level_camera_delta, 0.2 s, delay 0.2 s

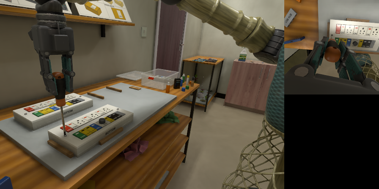R -216 142 438, 0 100 -1, 70 0 71, 28. Base. Camera 1138, 2 34 94, 100 -5 0

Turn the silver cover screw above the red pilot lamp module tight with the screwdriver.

R499505501501596500491 B500500500
